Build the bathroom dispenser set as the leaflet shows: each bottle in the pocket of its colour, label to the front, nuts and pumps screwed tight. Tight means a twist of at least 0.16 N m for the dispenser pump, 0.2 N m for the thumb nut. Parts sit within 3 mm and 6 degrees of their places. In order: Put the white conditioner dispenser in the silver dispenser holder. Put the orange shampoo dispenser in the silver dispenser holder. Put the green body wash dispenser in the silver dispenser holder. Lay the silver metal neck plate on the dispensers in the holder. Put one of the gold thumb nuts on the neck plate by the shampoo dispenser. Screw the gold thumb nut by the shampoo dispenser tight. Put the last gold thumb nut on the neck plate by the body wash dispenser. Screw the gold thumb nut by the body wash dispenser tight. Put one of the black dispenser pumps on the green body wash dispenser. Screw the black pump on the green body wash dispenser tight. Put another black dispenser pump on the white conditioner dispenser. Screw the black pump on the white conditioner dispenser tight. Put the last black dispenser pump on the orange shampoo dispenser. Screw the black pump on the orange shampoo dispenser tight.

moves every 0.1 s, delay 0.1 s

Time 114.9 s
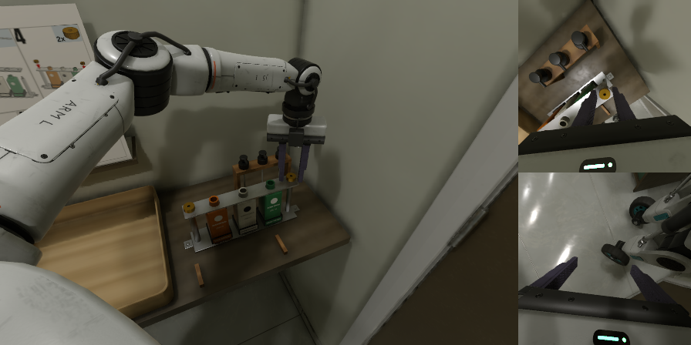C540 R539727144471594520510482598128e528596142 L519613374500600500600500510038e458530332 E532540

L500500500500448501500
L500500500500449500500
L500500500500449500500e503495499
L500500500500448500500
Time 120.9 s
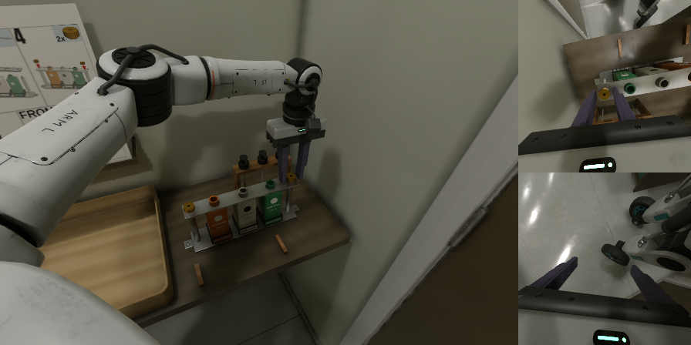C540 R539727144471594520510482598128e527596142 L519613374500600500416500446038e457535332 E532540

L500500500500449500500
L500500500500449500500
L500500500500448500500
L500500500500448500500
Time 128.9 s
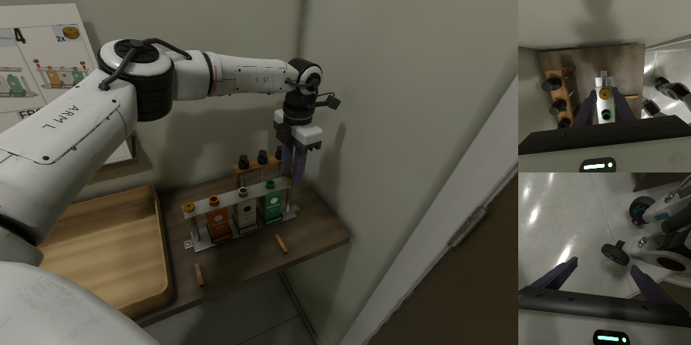C540 R539727144471594520510483598128e527596142 L519613374500600499563500422038e458532332 E532540

L500500500501448500500
L500500500500449500500
L500500500500449500500
L500500500500448500500e502494499
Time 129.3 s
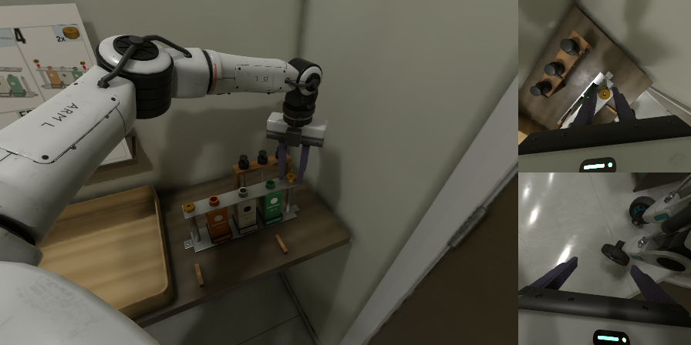C540 R539727144471594520510482598128e527596142 L519613374500600500600500490038e458531332 E532540

L500500500500448500500
L500500500500449500500
L500501500500449500500
L500500500500448500500
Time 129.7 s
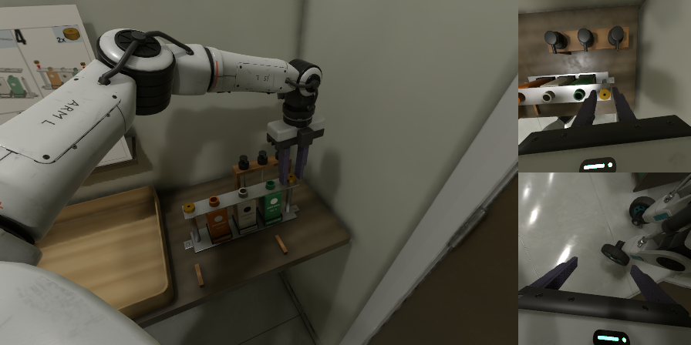C540 R539727144471594520510482598128e528596142 L519613374500600500577500564038e459530331 E532540

L500500500500448500500
L500500500500452500500
L500500500500471500500
L500499500500490500500
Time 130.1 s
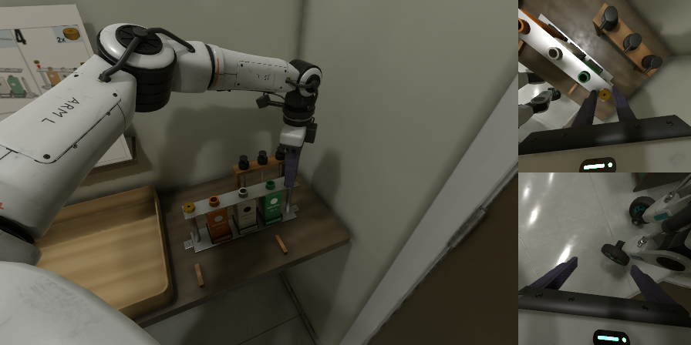C540 R539727144471594520510482598128e528596142 L519613374500600500522500597038e459528331 E532540

hold
hold
L500500500500501500462
hold
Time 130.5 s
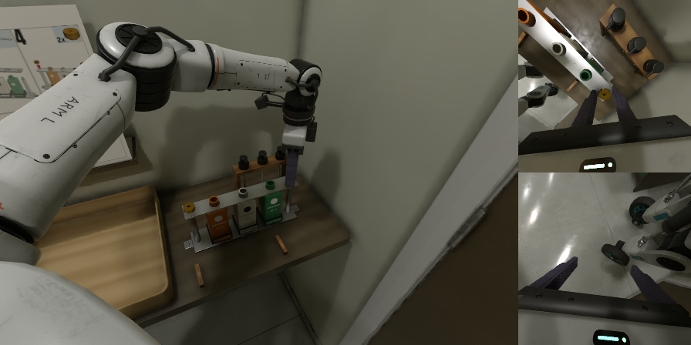C540 R539727144471594520510482598128e528596142 L519613374500600500521500598038e459528331 E532540

hold
hold
hold
hold
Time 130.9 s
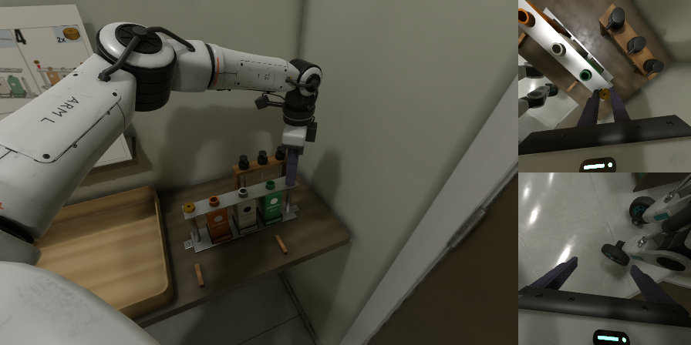C540 R539727144471594520510482598128e528596142 L519613374500600500522500598025e459528331 E532540

L500501500500503500500
L500501500500522500500e501500500
L500501500500541500500
L500501500500550500500
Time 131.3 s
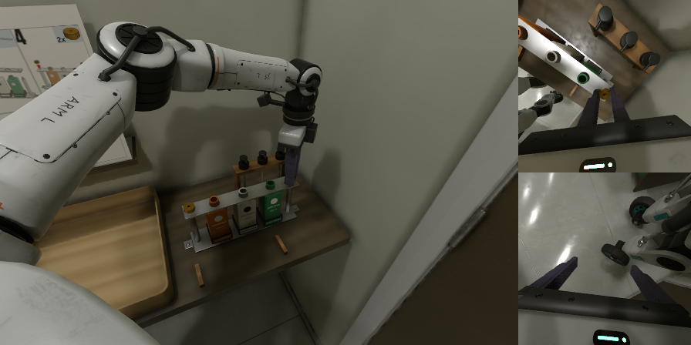C540 R539727144471594520510482598128e528596142 L519613374500600500552500586025e459528331 E532540

L500501500500551500500
L500501500500551500500
L500501500500552500500
L500501500500552500500
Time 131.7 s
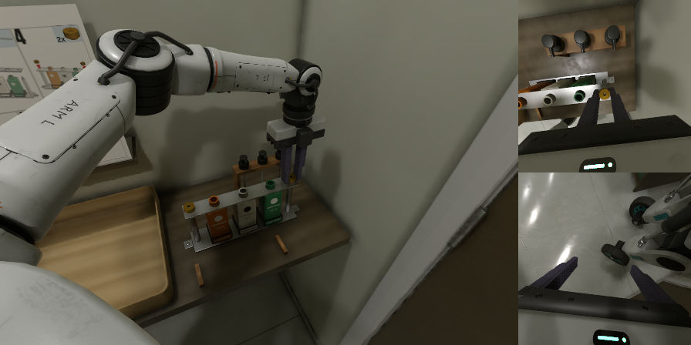C540 R539727144471594520510482598128e528596142 L519613374500600500597500524025e458531332 E532540

L500501500500551500500
L500501500500551500500
L500500500500552500500e500500500
L500500500500552500500
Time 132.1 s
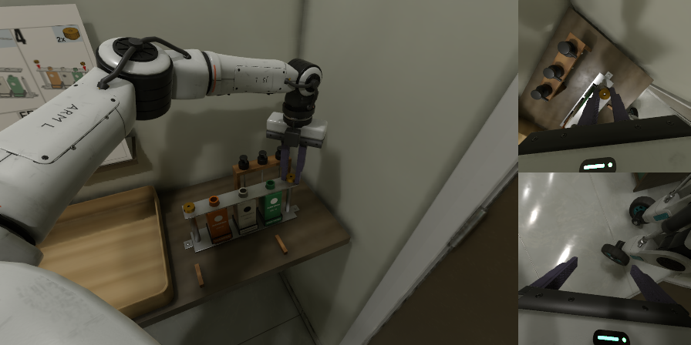C540 R539727144471594520510482598128e528596142 L519613374500600500585500447025e458532332 E532540

L500501500500551500500
L500500500500551500500
L500500500500552500500
L500500500500552500500
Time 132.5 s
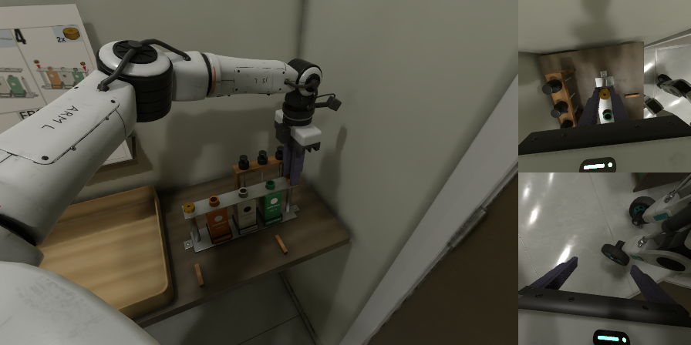C540 R539727144471594520510482598128e528596142 L519613374500600500522500403025e457533332 E532540

L500500500500551500500
L500500500500551500500
L500500500500551500500
L500500500500552500500
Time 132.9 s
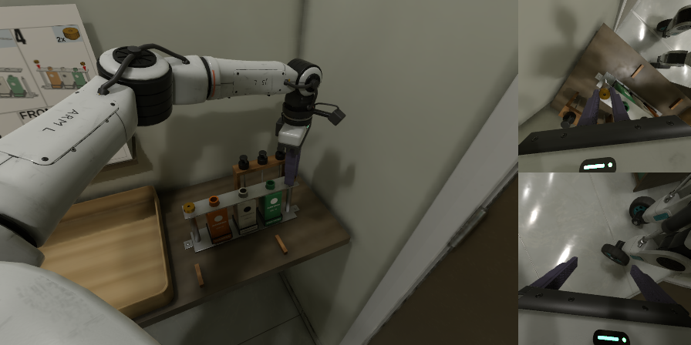C540 R539727144471594520510482598128e528596142 L519613374500600500447500415025e457535332 E532540

L500500500500552500500e500501500
L500500500500551500500
L500500500500552500500
L500500500500553500500
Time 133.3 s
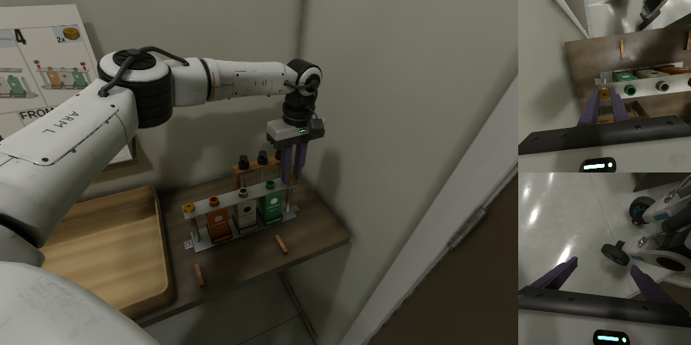C540 R539727144471594520510482598128e528596142 L519613374500600500403500477026e457536333 E532540

L500500500500552500500
L500501500500552500500
L500501500500549500500
L500500500500530500500
